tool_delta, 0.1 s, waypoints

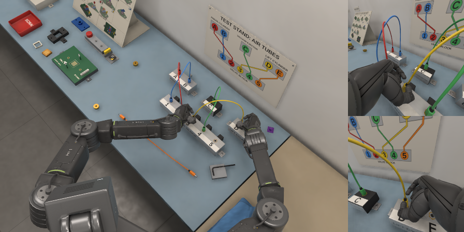R 263 1164 672, -46 73 50, 73 0 68, 10, tips 14 24 91, 14 56 92, 5 37 62, -9 34 55, -18 33 49. L 72 1160 694, 67 73 15, 22 0 -97, 10, tips 14 -24 91, 14 -55 91, 6 -37 62, -8 -34 55, -18 -33 50. Base. Camera 1235, -1 86 51, 100 1 0

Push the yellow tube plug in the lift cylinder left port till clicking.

R500500500500500500501t500500500i501500500m500500499r500500500l501500500 L500500500500500500501t501500500i500500501m500500500r500500500l500500499 B500499500
